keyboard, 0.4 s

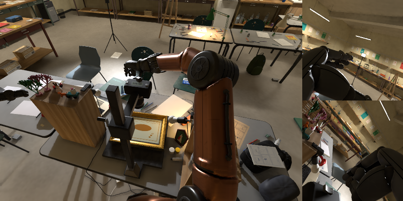R -128 455 642, -35 91 23, -75 -42 51, 0, tips 18 37 67, 15 40 105, 5 37 62, -8 34 56. L -268 156 216, 54 10 83, 76 38 -54, 81, tips 13 10 103, 18 -89 104, 3 -89 105, -11 -90 102. Camera 1893, 0 71 70, 100 0 0

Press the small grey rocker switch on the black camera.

R> a1 f6 w1
